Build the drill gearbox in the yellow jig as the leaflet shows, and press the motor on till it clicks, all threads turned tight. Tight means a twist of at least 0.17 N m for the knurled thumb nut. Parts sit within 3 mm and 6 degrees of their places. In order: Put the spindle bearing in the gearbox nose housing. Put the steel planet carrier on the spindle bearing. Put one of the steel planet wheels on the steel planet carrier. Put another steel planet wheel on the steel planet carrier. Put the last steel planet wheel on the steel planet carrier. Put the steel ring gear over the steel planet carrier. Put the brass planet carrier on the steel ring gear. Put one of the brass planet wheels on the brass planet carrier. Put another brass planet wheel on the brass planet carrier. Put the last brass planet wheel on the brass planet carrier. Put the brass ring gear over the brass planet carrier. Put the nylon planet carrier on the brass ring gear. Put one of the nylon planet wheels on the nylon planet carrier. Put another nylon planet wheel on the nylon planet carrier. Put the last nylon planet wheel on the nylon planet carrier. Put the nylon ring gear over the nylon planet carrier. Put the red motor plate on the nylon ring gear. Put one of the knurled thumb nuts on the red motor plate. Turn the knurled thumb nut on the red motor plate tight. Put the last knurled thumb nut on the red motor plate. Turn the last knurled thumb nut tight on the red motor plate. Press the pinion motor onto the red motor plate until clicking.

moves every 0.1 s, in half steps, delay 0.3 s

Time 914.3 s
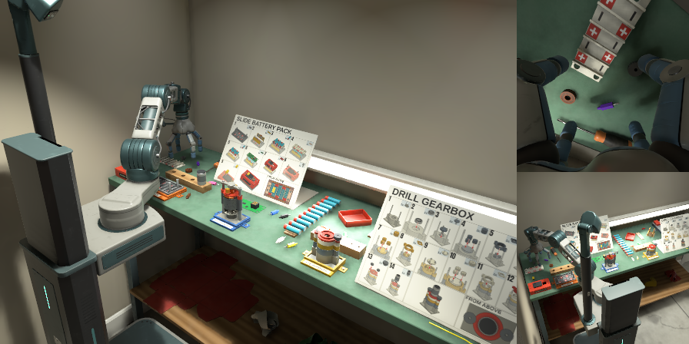C525 R417687703505599491580501559127t500429657i574500657m500574658r426500657e403606639

R495498508500486502500t500512500i488500500m500488500r512500500
R497498508502484502500t500512500i488500500m500488500r512500500
R497498506502484502500t500512500i488500500m500488500r512500500
R497496506500486502500t500512500i488500500m500488500r512500500
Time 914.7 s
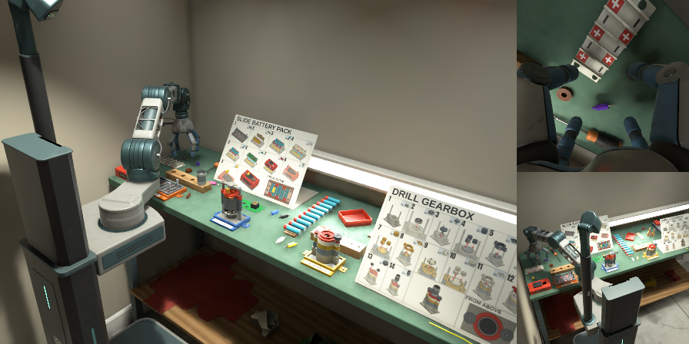C525 R416686704505599491574502568098t500444657i560500658m500561658r440500658e402608640

R497496508500486502500t500512500i488500500m500488500r512500500
R497498508502486502500t500512500i487500500m500487500r512500500
R497498506502486502500t500510500i488500500m500487500r512500500
R497496506502486502500t500505500i488500500m500487500r512500500
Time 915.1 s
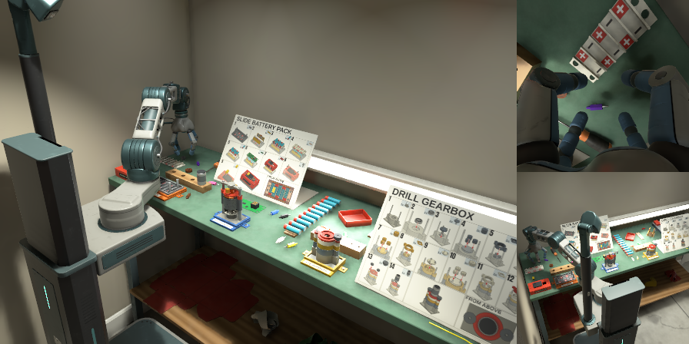C525 R415686705505600492566503575068t500460657i546500658m500547658r454500658e403609640

R495496508502484502500i496500499m500496499r504500499
R497496508502484502500t500508497i490500496m500490496r510500496
R497498506502486502500t500503499i495500498m500495498r505500498
R497498506502486502500t500507497i488500496m500487496r512500496
